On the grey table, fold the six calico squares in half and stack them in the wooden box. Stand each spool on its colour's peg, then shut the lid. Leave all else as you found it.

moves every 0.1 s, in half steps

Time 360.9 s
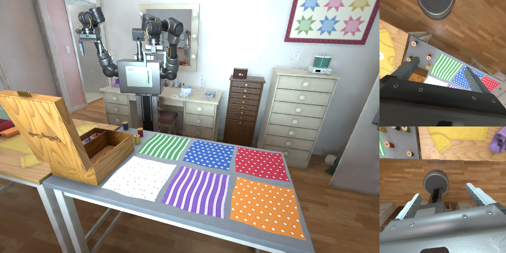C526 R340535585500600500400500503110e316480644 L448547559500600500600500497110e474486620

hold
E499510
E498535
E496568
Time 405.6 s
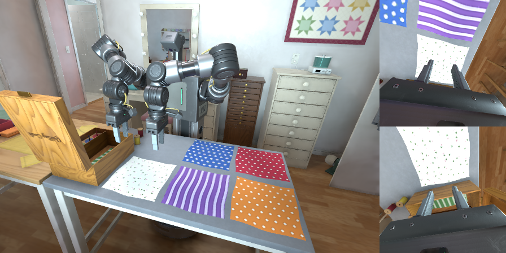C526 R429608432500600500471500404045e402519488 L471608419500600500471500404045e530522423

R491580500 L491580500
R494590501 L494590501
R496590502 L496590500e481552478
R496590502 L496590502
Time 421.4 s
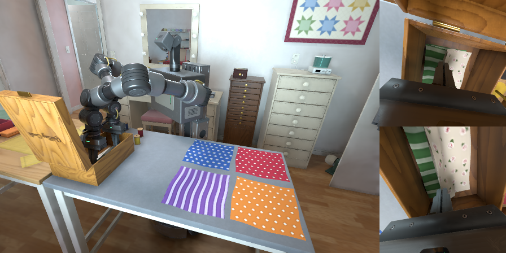C526 R407638467500600498404500527002e381541519 L395638426495598483404500526002e451541425

R526524492e519510482 L528524494
R528524494e519512482 L528524494
R522518494e511518486 L522520494
R515514497e503522490 L516514495
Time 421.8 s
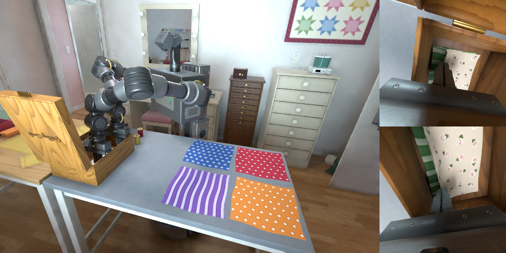C526 R412642466500600498404500527002e384544515 L400642424495598483404500526002e454543422

R507506498e502512494
Re502504497 L503502500
R502500501
hold
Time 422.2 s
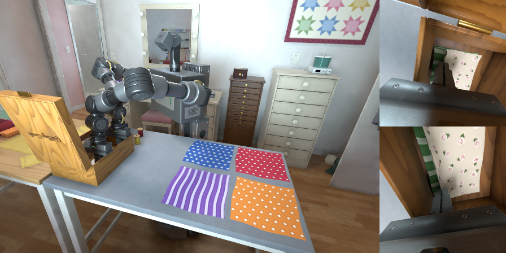C526 R412643466500600498404500527002e384546515 L401643424495598483404500526002e455543421

hold
hold
R500500500500500500513 L500500500500500500513
hold
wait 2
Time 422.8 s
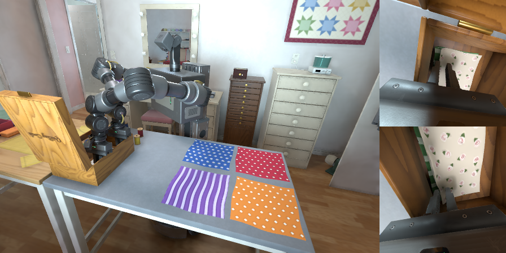C526 R412643466500600498404500527015e384546515 L401643424495598483404500526015e455543421

hold
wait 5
R500492500 L499492502
R500480500 L499480502
R499462502 L500462500
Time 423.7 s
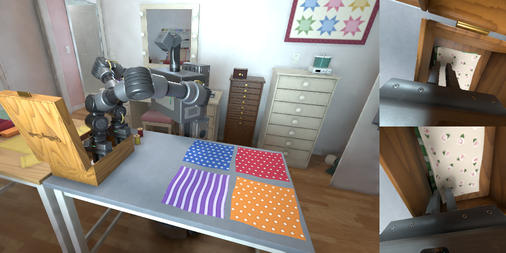C526 R412641466500600498404500527015e384545515 L401641424495598483404500526015e455542421

R500446503 L500446500
R499434502500498503500 L499434502
R500432500 L500432503
R497432500 L499432502
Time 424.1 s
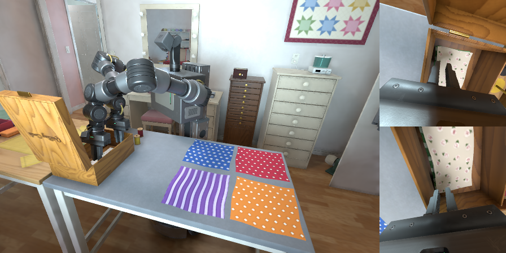C526 R412629466499600498403499526015e385537518 L400629424495598483404500526015e458535422

R497432500 L497432500
R492434504 L490432503
R485436506e503456525 L485434506e499460527
R474440510e497456530 L476438512e492462534
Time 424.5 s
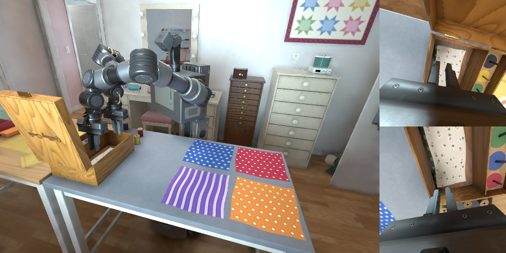C526 R411616467499600498403499526015e386528522 L399616425495598483404500526015e459527425

R466444514e492460534 L468444516
R465452516 L465454516
R471464515 L470464512
R481478508 L480478510
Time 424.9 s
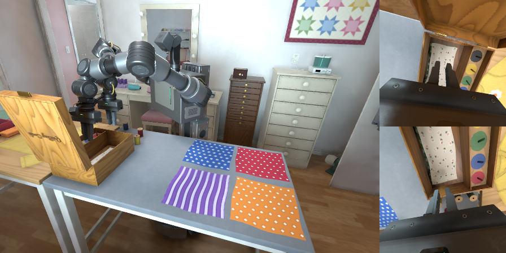C526 R404606470499600498403499526015e384521528 L393606428495598483404500526015e456522433

R492490504 L490490503
hold
hold
hold
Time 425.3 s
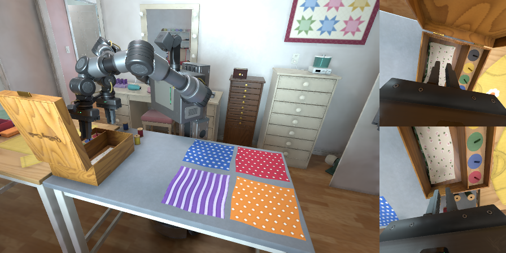C526 R403605470499600498403499526015e383521529 L391605428495598483404500526015e455522434

R495500504500494500530 L506500502503494500530
R490500507501486498500 L512500504504486498500
R483500512501478498500 L519500505507478498500
R478500516501472498500 L524500506508472499500
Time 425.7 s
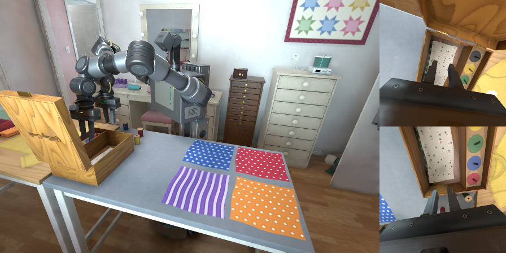C526 R401605471500600499402500518030e382521530 L393605429497599485402500518035e455522433

R475500516501468498500 L527500508510468500500e515496487
R476500514500466500500 L527500511510466500500e517488491
R477498513500466500500 L527500511510466500500e518492486
R476498512500466500500 L526498515510466500500
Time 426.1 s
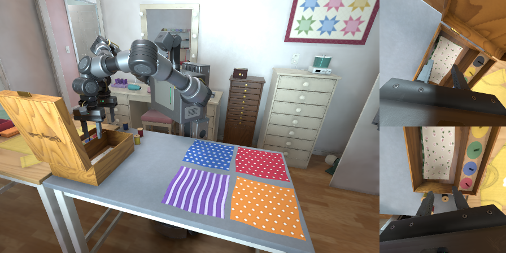C526 R396605474500600499400500495045e380519533 L399605430500600492400500495045e459521430

R475500509503468500500 L526500515510466500500
R477502507502468501500 L525500514510468500500
R481500505502474501500 L521500511509474502500
R486500505500480500500 L517500511506480502500e520496487
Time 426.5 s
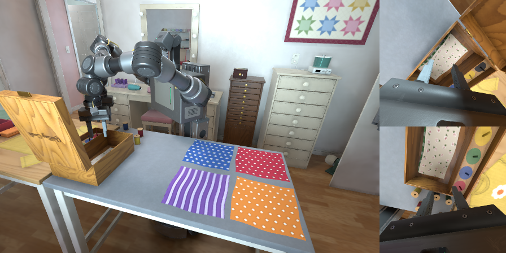C526 R392605475500600500404500474045e379518535 L403605433500600498403500474045e464522425

R492498504500488500500 L510500507504488501500
hold
hold
hold
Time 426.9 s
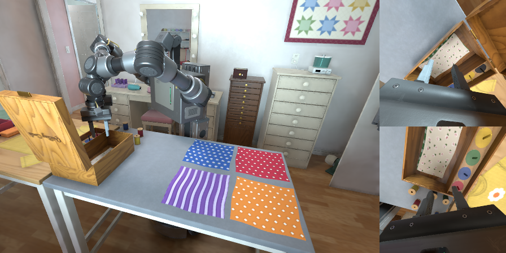C526 R391605476500600500405500469045e379518536 L405605434500600500405500469045e465522424

hold
B500500502
R500500500 B500500509
B500500519
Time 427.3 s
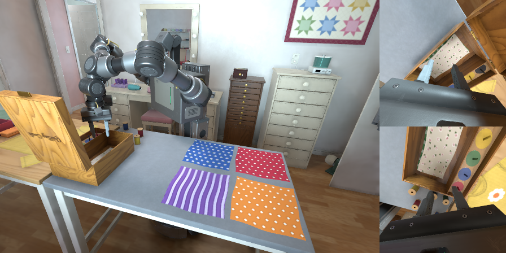C526 R391605475500600500405500468045e379518535 L406605433500600500405500468045e466522424

B500500530
R504500495 B500500539
L504498498 B500500547
B500500555
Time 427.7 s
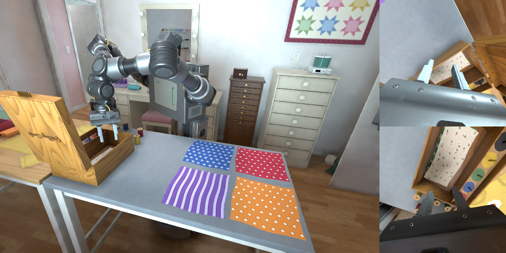C526 R401605464500600500410500457045e381518522 L420605424500600500410500457045e481522422

L503498500 B500500562
B500500568
B500500573
B500500576
